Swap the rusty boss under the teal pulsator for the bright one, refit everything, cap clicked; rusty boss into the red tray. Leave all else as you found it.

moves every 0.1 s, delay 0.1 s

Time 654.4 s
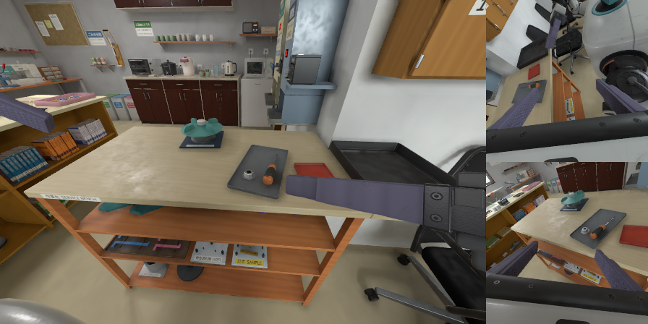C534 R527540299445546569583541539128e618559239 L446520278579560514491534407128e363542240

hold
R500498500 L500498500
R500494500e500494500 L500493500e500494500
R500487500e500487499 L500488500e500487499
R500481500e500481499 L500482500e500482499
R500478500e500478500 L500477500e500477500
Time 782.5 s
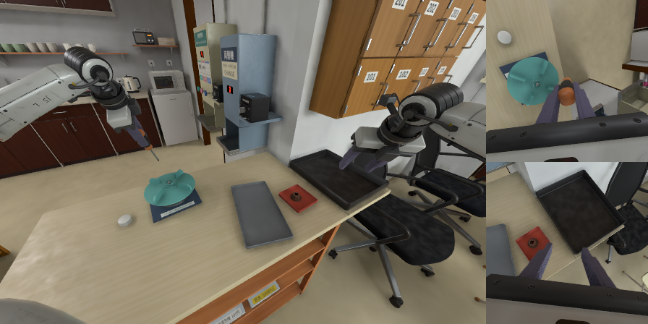C534 R589576361511587549597500477066e606536260 L409564385490588547463453580028e378533296

L506497498494496497500
L508496497492494496500
L509495496491493495500
L510495496490492495500
L511495496489492495500
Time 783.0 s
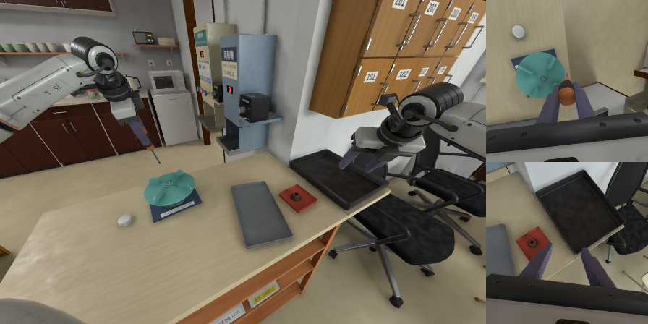C534 R588576361511587549597500477066e605536260 L412562384492593535453466581028e383530301

L512496496489492496500
L511497496489492496500
L510498496489492496500
L510499497490492497500
L509501497491492497500
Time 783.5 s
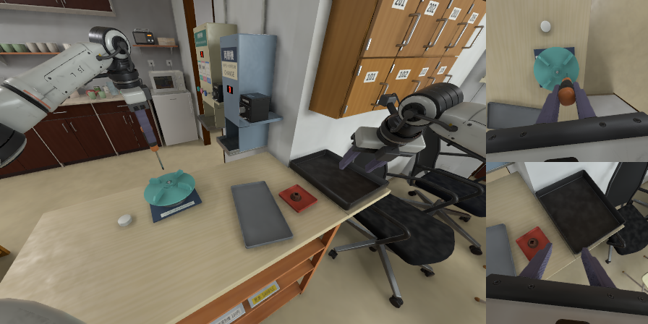C534 R588576361511587549597500477066e605536260 L418560382497599513438488578028e394526311

L507506498493494498500
L504510499495496499500
L502513499497498499500
L501513499
L500510500
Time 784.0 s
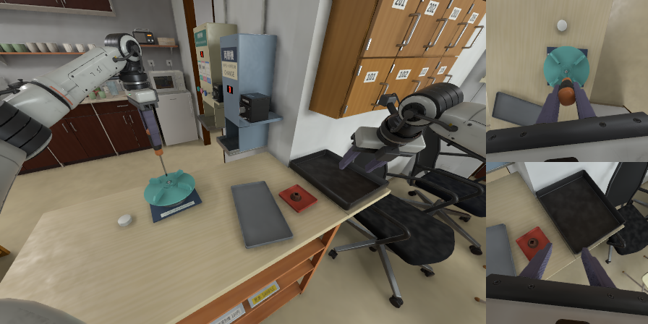C534 R588576361511587549597500477066e605536260 L422564381500600500431500572028e400525315

L500506500
L500503500
hold
hold
hold
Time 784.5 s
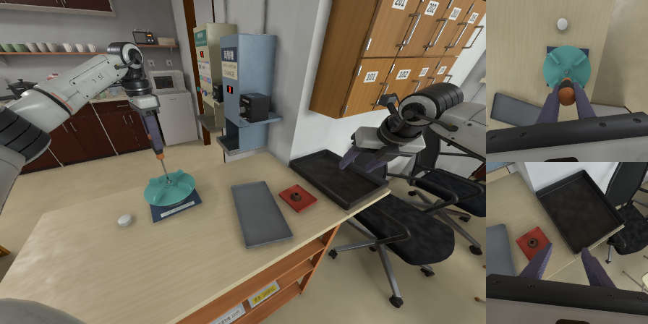C534 R588576361511587549597500477066e606536260 L422567381500600500431500572028e399527314

L500502500
L500505500
L500506500
L500505500
L500506499
L500506499499504500500
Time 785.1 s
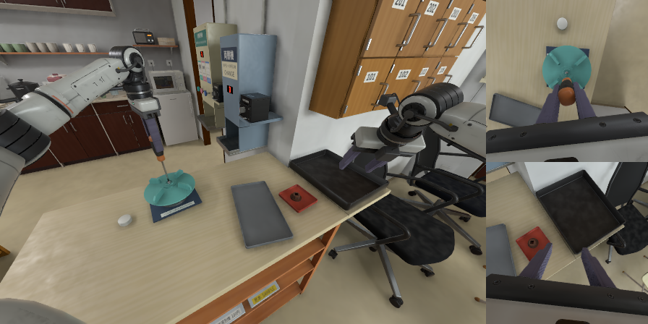C534 R589576361511587549597500477066e606536260 L422570381500600500431500572028e398528314

L500505500499522500500
L500505500499541500500
L500504500500550500500
L500504500500552500500
L500504500500552500500
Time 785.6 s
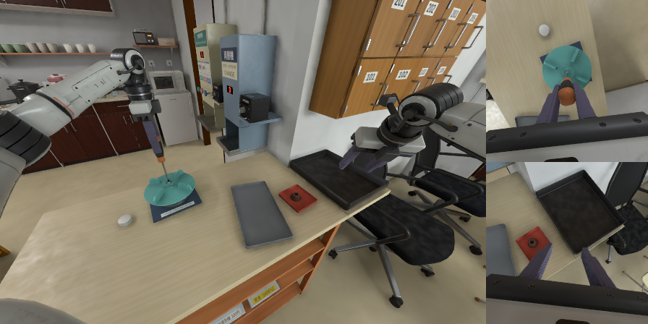C534 R588576361511587549597500477066e605536260 L422570381500600500476500597028e398529314

L500504500500552500500
L500504500500552500500
L499504500499552499500e499498499
L499504500499552499500e499498499
L500504500500552500500e498501499
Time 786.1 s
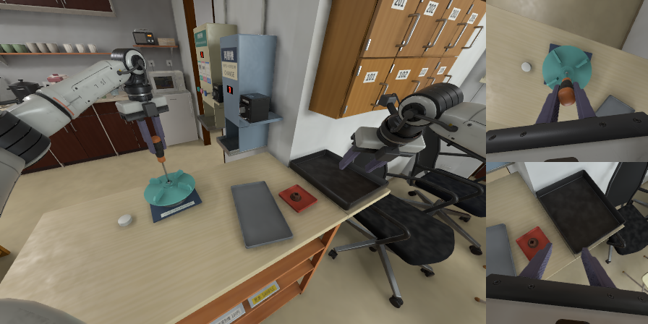C534 R588576361511587549597500477066e605536260 L422570380500600500568500574028e398528314

L500504500500552500500e499501500
L499504500499552499500e499499499
L499504500500553499500
L499504500500553499500
L500504500499552500500
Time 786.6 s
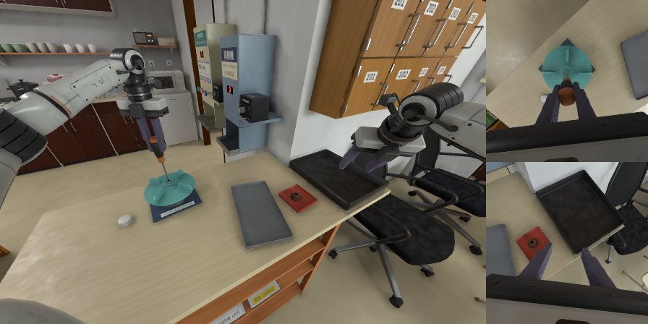C534 R588576361511587549597500477066e605536260 L422570380500600500599500484028e397528313

L500504500499552500500
L499504500499552500500
L499504500499552499500
L499504500499552499500
L500504500499553500500
